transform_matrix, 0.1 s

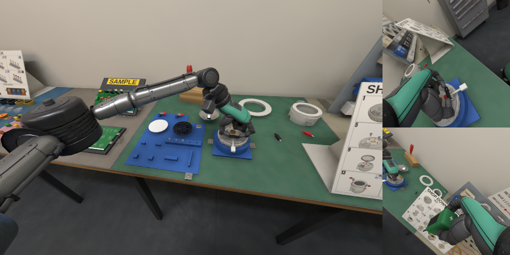R 405 -477 1195, 0 2 -100, 98 18 0, 37, tips 15 18 124, 23 70 125, 6 70 126, -10 43 56, -22 42 51. L 551 -55 856, 0 0 -100, 1 100 0, 17, tips 17 -24 107, 17 -68 108, 6 -45 64, -10 -43 57, -21 -41 52. Base. Head 11 27. Camera 199 16 1198, 73 16 -66, 18 -98 -5
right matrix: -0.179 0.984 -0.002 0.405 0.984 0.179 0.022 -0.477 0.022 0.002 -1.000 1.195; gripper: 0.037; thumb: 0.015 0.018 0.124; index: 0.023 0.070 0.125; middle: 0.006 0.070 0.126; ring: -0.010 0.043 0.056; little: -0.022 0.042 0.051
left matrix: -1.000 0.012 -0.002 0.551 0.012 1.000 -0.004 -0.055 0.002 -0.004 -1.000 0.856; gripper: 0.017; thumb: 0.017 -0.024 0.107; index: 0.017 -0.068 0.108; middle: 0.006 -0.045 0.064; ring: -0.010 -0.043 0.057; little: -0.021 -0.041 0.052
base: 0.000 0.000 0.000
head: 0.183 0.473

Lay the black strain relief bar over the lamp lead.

right matrix: -0.179 0.984 -0.002 0.404 0.984 0.179 0.022 -0.477 0.022 0.002 -1.000 1.196; gripper: 0.022; thumb: 0.015 0.035 0.121; index: 0.023 0.063 0.124; middle: 0.005 0.062 0.123; ring: -0.010 0.044 0.056; little: -0.021 0.041 0.051
left matrix: -1.000 0.012 -0.001 0.551 0.012 1.000 -0.004 -0.055 0.001 -0.004 -1.000 0.853; gripper: 0.002; thumb: 0.017 -0.028 0.105; index: 0.018 -0.063 0.107; little: -0.021 -0.040 0.053
head: 0.182 0.474
